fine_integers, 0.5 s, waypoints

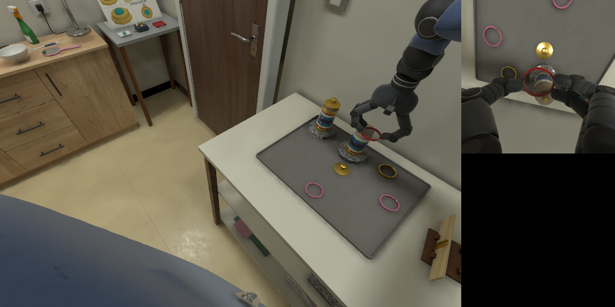R 819 26 174, -1 -2 -100, 1 100 -2, 49, tips 0 -37 160, 15 35 161, -15 35 161. Camera 116 46 703, 49 41 -77, 64 -77 0
81947,2605,17430,-127,-31347,267,4878,0,-3663,16013,1517,3463,16107,-1517,3468,16093

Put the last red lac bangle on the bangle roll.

86819,4300,17662,-132,-31444,466,3360,0,-2562,15512,1517,2471,15777,-1517,2573,15778
